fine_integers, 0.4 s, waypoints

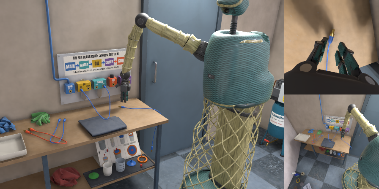R 486 -705 884, 1 -3 -100, -71 -70 1, 35. Base. Camera 1496 1191 1774, -50 -79 -36, -85 52 3
48592,-70527,88387,28753,-12017,411,3519,0,0,0

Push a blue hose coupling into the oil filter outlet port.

48754,-69937,84094,28927,-11843,334,3439,-5,0,0
